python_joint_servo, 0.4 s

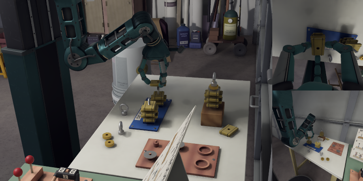R joints -18 -5 129 36 -101 131, 321 146 106, 0 0 -100, -14 -99 0, 47, tips 0 -30 153, 29 16 152, -28 16 152. Torso joints 729. Base. Camera 904 -974 647, -47 78 -42, 87 50 -5
arm.servo_j([-0.319, -0.086, 2.248, 0.627, -1.761, 2.279])
arm.gripper.move(0.047)
arm.move_thumb(0.000, -0.030, 0.153)
arm.move_index(0.029, 0.016, 0.152)
arm.move_middle(-0.028, 0.016, 0.152)
torso.move(0.729)
base.move(0.000, 0.000, 0.000)

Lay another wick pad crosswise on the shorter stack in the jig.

arm.servo_j([-0.320, -0.123, 2.163, 0.617, -1.661, 2.208])
arm.gripper.move(0.044)
arm.move_thumb(0.000, -0.029, 0.152)
arm.move_index(0.027, 0.015, 0.152)
arm.move_middle(-0.026, 0.015, 0.152)
